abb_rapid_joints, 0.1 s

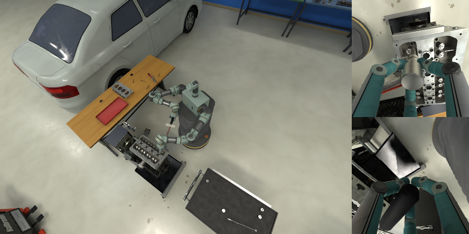R joints 104 17 -95 142 119 -106 32, 320 -50 949, 25 0 -97, -59 79 -15, 5, tips 0 -10 146, 9 5 146, -9 5 147. L joints 99 25 -86 64 127 -118 -63, 642 197 1023, 14 4 -99, 78 61 13, 14, tips 0 22 145, 11 -7 146, -9 -5 145. Torso joints 321. Base. Camera 708 734 2515, -24 -44 -87, -79 60 -9
T_ROB_R: MoveAbsJ [103.7,16.5,-95.0,142.2,118.8,-106.0,31.6], vmax, fine, tool0;
T_ROB_R: g_MoveTo 4.8;
T_ROB_R: Set_thumb [0.0,-10.3,146.2];
T_ROB_R: Set_index [8.8,5.2,146.4];
T_ROB_R: Set_middle [-9.5,5.0,147.0];
T_ROB_L: MoveAbsJ [99.1,24.7,-85.6,64.2,127.2,-118.3,-63.4], vmax, fine, tool0;
T_ROB_L: g_MoveTo 14.1;
T_ROB_L: Set_thumb [0.0,22.2,145.5];
T_ROB_L: Set_index [11.4,-6.6,145.9];
T_ROB_L: Set_middle [-8.5,-4.8,145.5];
Set_torso [321.4];
Set_base [0.0,0.0,0.0];

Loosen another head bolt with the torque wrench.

T_ROB_R: MoveAbsJ [103.2,17.0,-94.9,141.4,118.8,-106.1,30.5], vmax, fine, tool0;
T_ROB_R: g_MoveTo 0.5;
T_ROB_R: Set_thumb [0.0,-7.4,145.2];
T_ROB_R: Set_index [8.4,5.8,146.8];
T_ROB_R: Set_middle [-7.1,1.9,145.4];
T_ROB_L: MoveAbsJ [98.8,23.8,-85.3,61.7,127.0,-118.5,-64.9], vmax, fine, tool0;
T_ROB_L: g_MoveTo 28.3;
T_ROB_L: Set_thumb [1.0,-9.8,125.6];
T_ROB_L: Set_index [-21.7,19.4,110.9];
T_ROB_L: Set_middle [21.1,18.1,113.9];
Set_base [26.2,5.5,0.2];
